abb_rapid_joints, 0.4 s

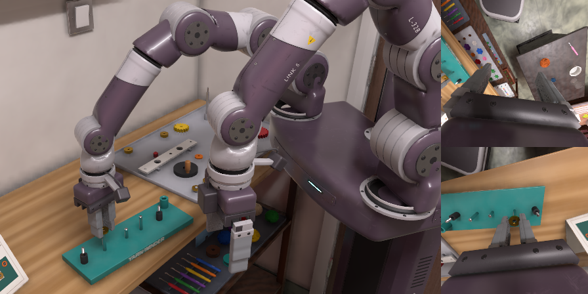R joints -8 55 14 73 0 38 65, 542 -122 83, 0 0 -100, 84 55 0, 23. L joints -4 8 23 114 0 36 4, 378 169 233, 0 0 -100, 0 100 0, 94. Torso joints 737. Base. Camera 623 717 743, -33 -81 -48, -93 36 5
T_ROB_R: MoveAbsJ [-8.1,54.5,14.2,72.9,-0.4,38.3,65.1], vmax, fine, tool0;
T_ROB_R: g_MoveTo 22.9;
T_ROB_L: MoveAbsJ [-3.6,7.6,22.9,113.9,-0.1,35.6,3.7], vmax, fine, tool0;
T_ROB_L: g_MoveTo 94.0;
Set_torso [737.1];
Set_base [0.0,0.0,0.0];

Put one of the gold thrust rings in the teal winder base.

T_ROB_R: MoveAbsJ [-8.1,55.8,14.5,72.2,-0.4,37.5,65.2], vmax, fine, tool0;
T_ROB_R: g_MoveTo 0.0;
